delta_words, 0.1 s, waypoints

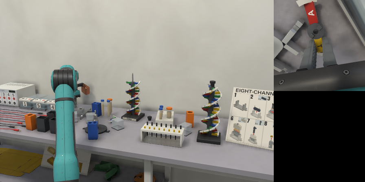R -467 555 1733, 0 100 0, -71 0 70, 13. Base. Camera 590, 0 25 97, 100 1 0

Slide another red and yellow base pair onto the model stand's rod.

R right 1 up 28 near 2 tipaway 0 close 13 B500500500
